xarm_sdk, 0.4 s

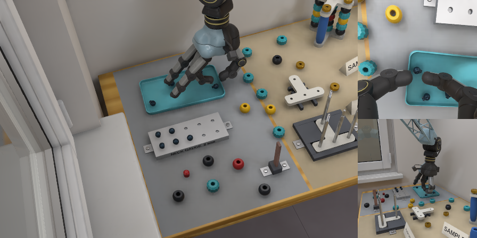R 771 266 816, -15 6 -99, -11 99 7, 14, tips 0 -20 158, 30 125 157, 0 18 160, -30 124 157. Base. Camera -47 462 1715, 62 -6 -78, -19 -98 -8
arm.set_servo_cartesian([770.6, 266.5, 815.6, 175.7, -8.0, -173.1])
arm.set_gripper_position(81)
arm.move_thumb(0.0, -20.1, 158.1)
arm.move_index(30.3, 125.0, 156.5)
arm.move_middle(0.0, 17.6, 160.4)
arm.move_ring(-30.3, 124.3, 157.3)
base.move(0.0, 0.0, 0.0)

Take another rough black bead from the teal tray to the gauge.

arm.set_servo_cartesian([769.7, 266.0, 814.5, 175.8, -3.2, -210.0])
arm.set_gripper_position(82)
arm.move_thumb(0.0, -20.3, 158.2)
arm.move_index(30.3, 124.9, 156.6)
arm.move_middle(0.0, 17.7, 160.3)
arm.move_ring(-30.3, 124.1, 158.1)
base.move(-0.1, 0.0, 0.0)
